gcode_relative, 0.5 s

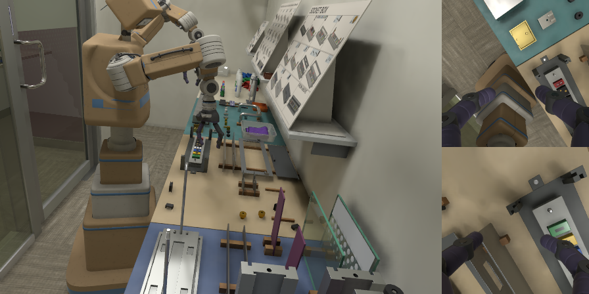R 365 -197 122, 7 -15 -99, -68 71 -16, 66, tips 0 -46 146, 0 37 147. L 346 236 283, 0 0 -100, 71 -70 1, 45, tips 0 31 146, 0 -31 146. Base. Camera 76 -1330 627, 26 88 -40, 96 -24 12

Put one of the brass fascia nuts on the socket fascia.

T1 G91 G1 X9.1 Y-76.3 Z13.9 A0.6 B-8.1 C-20.8 S37.4
T1 M100 (thumb) 0.0 15.5 0.0
T1 M100 (index) 0.0 -6.4 0.1
T2 G91 G1 X0.0 Y-0.5 Z0.1 A0.0 B0.0 C0.0 S45.2
